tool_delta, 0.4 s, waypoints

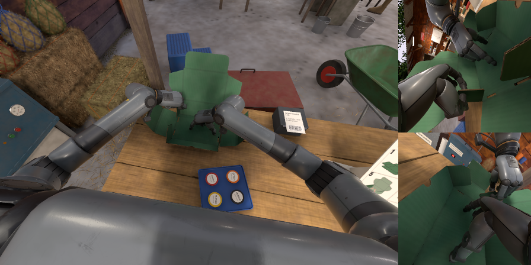R 14 621 393, -2 100 1, -94 -2 35, 69, tips 16 -13 121, 29 101 125, 6 44 75, -13 40 66. L -97 569 487, 10 90 43, -98 16 -9, 0, tips 14 -37 108, 24 -49 108, 6 -45 63, -14 -43 57. Base. Head 9 59. Camera 636, 0 86 52, 100 0 0

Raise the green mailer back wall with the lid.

R498495515501501501486t502505501i498489503m500500500r500501499 L535512512495513500501t507481489i499517486m500500500r500501501 B500500500
